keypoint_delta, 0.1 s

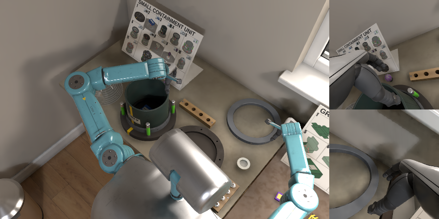R 502 1245 751, -17 97 15, 72 2 70, 80, tips 15 -1 125, 21 94 126, 4 95 125. L 26 1087 900, 8 100 -2, -25 0 -97, 79, tips 15 1 124, 22 -94 125, 4 -94 126. Base. Camera 2050, 0 82 57, 100 0 0

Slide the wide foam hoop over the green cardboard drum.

R514516502498501501504498507t500500500i500500500m500501500 L552517510497500500512499496t500500500i500500500m500500500
